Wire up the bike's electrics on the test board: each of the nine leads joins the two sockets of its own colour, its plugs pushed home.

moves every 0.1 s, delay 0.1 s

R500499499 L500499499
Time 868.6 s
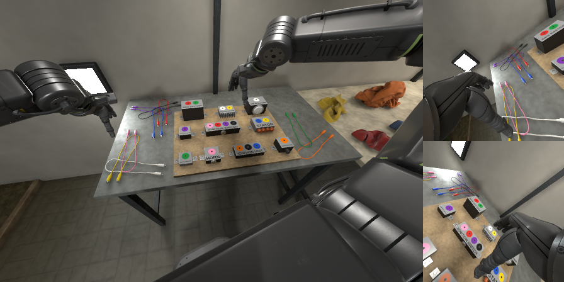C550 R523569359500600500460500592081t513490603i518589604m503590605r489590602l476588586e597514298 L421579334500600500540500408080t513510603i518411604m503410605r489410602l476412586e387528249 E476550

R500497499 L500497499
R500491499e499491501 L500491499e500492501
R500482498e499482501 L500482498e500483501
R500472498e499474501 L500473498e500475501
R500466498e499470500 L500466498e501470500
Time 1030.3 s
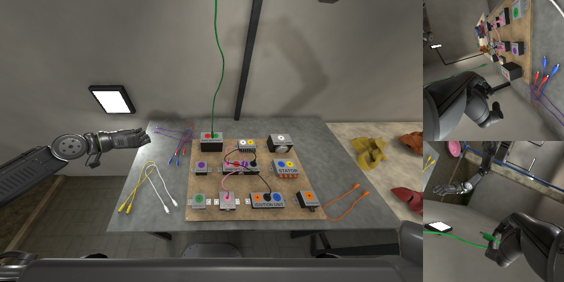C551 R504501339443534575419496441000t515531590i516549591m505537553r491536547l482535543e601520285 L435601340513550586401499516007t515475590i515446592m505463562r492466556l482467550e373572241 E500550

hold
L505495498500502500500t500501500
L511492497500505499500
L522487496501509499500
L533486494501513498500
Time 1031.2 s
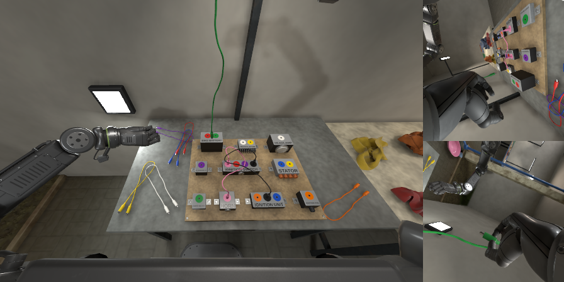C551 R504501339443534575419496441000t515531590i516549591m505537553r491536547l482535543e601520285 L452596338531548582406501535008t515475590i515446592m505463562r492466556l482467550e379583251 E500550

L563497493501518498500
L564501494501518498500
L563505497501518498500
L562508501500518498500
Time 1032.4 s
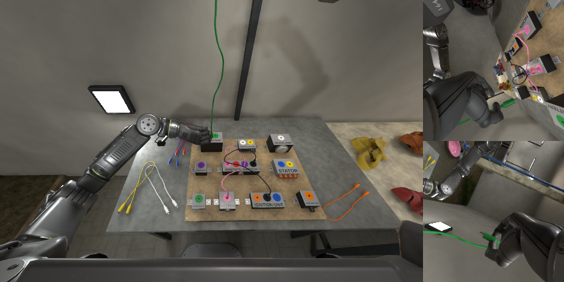C551 R504501338443534575419496441000t515531590i516549591m505537553r491536547l482535543e601520284 L496600340564545562429505570008t515475590i515446592m505463562r492466556l482467550e405601278 E500550

hold
hold
L501504500
L503508502
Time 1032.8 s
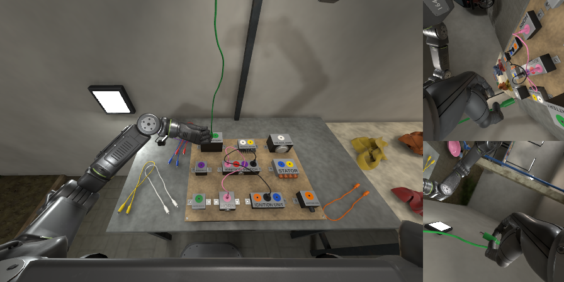C551 R504501339443534575419496441000t515531590i516549591m505537553r491536547l482535543e601520284 L496600341564545562429505570008t515475590i515446592m505463562r492466556l482467550e406601278 E500550

L506513505
L509514508
L511511511
L512507511
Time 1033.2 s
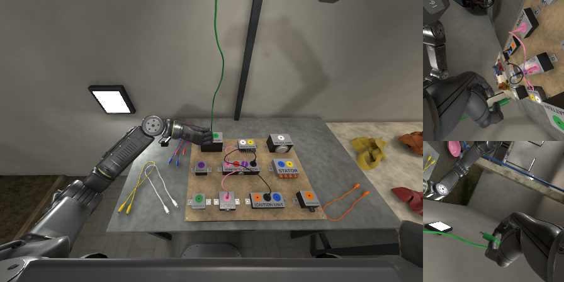C551 R504501339443534575419496441000t515531590i516549591m505537553r491536547l482535543e601520284 L499604343564545562429505570008t515475590i515446592m505463562r492466556l482467550e409602279 E500550

L510502510501500500500
L508500507
L505499504
hold
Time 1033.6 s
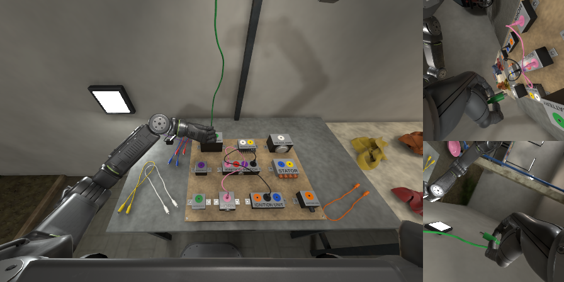C551 R504501338443534575419496441000t515531590i516549591m505537553r491536547l482535543e601520284 L502605346564545562429504570008t515475590i515446592m505463562r492466556l482467550e412603282 E500550

hold
hold
R501499499 Lt500497500i500503500
Lt500495500i500505500
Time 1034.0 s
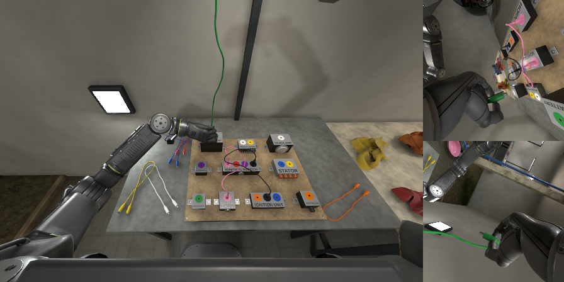C551 R504501338443534575419496441000t515531590i516549591m505537553r491536547l482535543e601520284 L502605347564544563429504570007t515475590i515447592m505463562r492466556l482467550e413603282 E500550

Li501505500
Li501505500
Lt500500499i500503498
Lt501494496i502509494m500500498r500500498l500500498
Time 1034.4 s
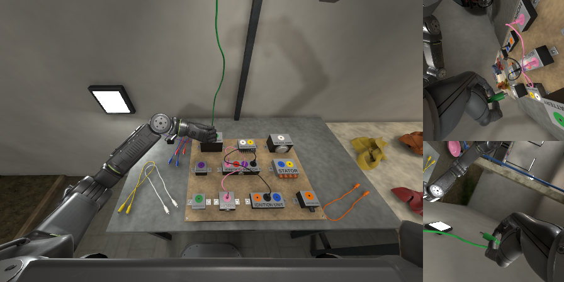C551 R504501339443534575420496441000t515531590i516549591m505537553r491536547l482535543e601520284 L502605347564544563429504570002t514472591i515451593m505463562r492466556l482467550e413603282 E500550

Lt502487492i503514490m500500497l501500498
R502500499 L499499499t502484491i503515490r500500497
R509502502 L499497499m500500497l501500498
R518505507 L500494499i503514492r500500498
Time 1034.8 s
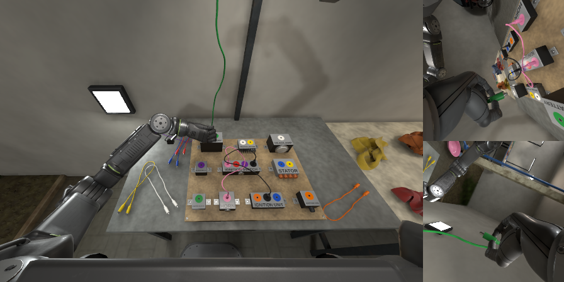C551 R505501339443534575420496441000t515531590i516549591m505537553r491536547l482535543e602520284 L502605347564544563429504570000t514471589i516453590m505463559r492466553l483467548e413603282 E500550

R534509514i503485490e513517497 L500490499m500500497r500500498l500500498
R547513521e516521495 L501486499t502485492r500500498l500500498
R552513523e516521495 L500485499
R547512520e513519496 L500486499i503514491m500500498r499500498l500500498
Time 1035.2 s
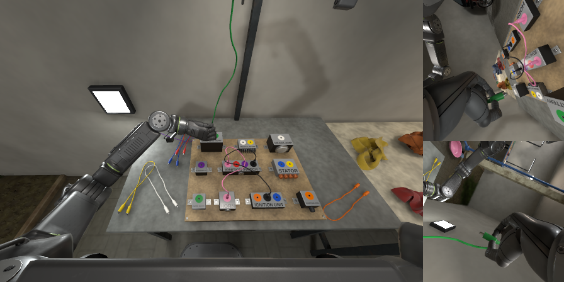C551 R518505345443534575420496441000t515530590i516549591m505537553r491536547l482535543e606526283 L502601347564545563429504570000t514471589i516453591m505463556r492466551l482467546e412601283 E500550

R531508513e508512497
L499495498m500500498r500500498l500499498
R504501501500500500500
Lm500499498r500499499
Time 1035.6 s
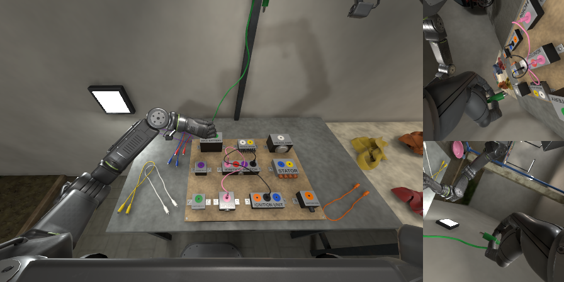C551 R526507349443534575420496441000t515530590i516549591m505537553r491536547l482535543e608529282 L502599347564545563429504570000t514471589i516453591m505463554r492466549l482466544e412600284 E500550

L499499499
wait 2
R499499498 Lr500499499l500499499
R497499498
hold
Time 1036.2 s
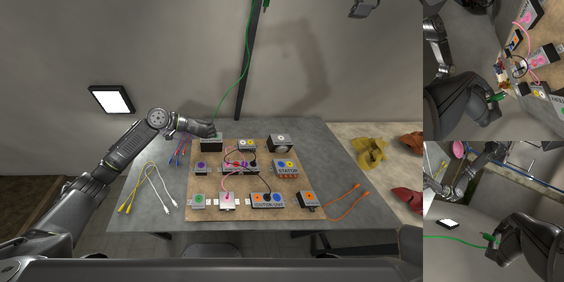C551 R526507349443534575420496441000t515530590i516549591m505537553r491536547l482535543e608529282 L502599347564545563429504570001t514471589i516453591m505462553r492465548l482465543e412600284 E500550

hold
hold
hold
B500501501
B501505510
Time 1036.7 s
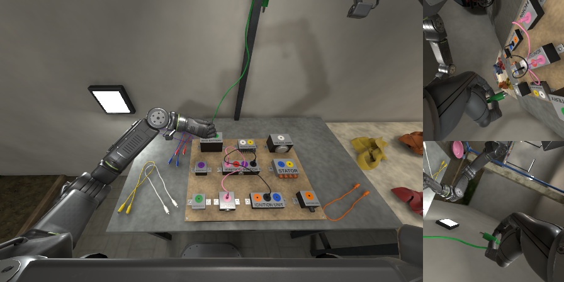C551 R525507349443534575420496441000t515530590i516549591m505537553r491536547l482535543e608529282 L502599347564544563429504570001t514471589i516453591m505462553r492465547l482465543e412600284 E500550

B501513527
B502521545
B502528557
B503531562
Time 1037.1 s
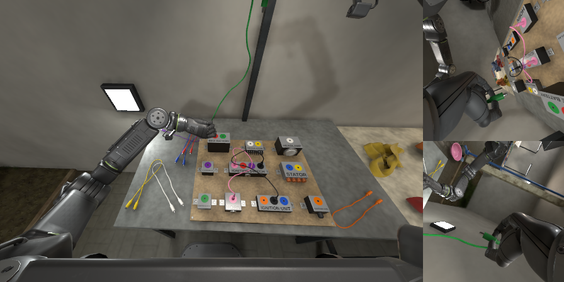C551 R525507349443534575420495441000t515530590i516549591m505537553r491536547l482535543e603529285 L501599347564545563429504570001t514471589i516453591m505462553r492465547l482465543e406600282 E500550

B503529559
B502523548
B501515532
hold
